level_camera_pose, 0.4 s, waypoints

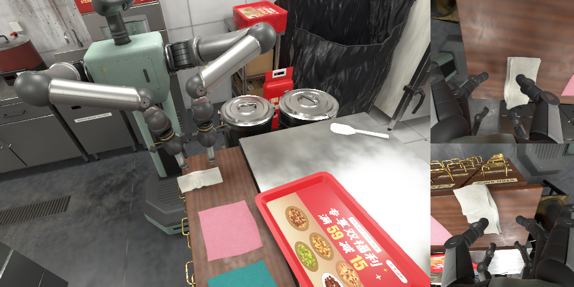R -196 675 644, 24 97 4, -19 1 98, 50, tips 0 -34 145, 23 101 131, 0 33 147, -23 101 130. L -94 676 664, 1 100 0, 20 0 -98, 50, tips 0 35 145, 23 -103 129, 0 -33 147, -23 -102 129. Camera 729, -7 67 73, 99 11 0
R451669411524597504481501598050t500500500i500500500m500500500r500500500 L477669416501600500520500402050t500500500i500500500m500500500r500500500

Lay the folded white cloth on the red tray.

R450668411524597504481500598051t500498500i500502499m500502499r500502498 L476669416502600501517501401051t500502500i500501500m500498500
